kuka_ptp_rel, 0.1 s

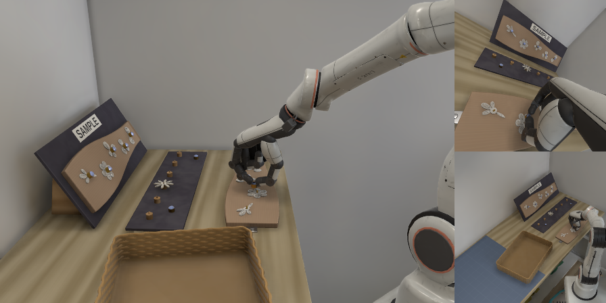R joints 96 -9 129 28 35 -66, 101 -477 38, 1 -3 -100, 41 -91 3, 0, tips 25 51 155, 26 79 157, 9 63 90, -14 60 81, -31 59 73. Torso joints 321. Base. Camera 699 259 482, -54 -77 -35, -82 58 -1

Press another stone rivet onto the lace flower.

PTP_REL {A1 0.30, A2 -0.19, A3 0.21, A4 0.36, A5 0.25, A6 -0.85}
GRIP(0.1)
SET_thumb({thumb_x 0.2, thumb_y 1.3, thumb_z -0.6})
SET_index({index_x 0.7, index_y -1.2, index_z -1.0})
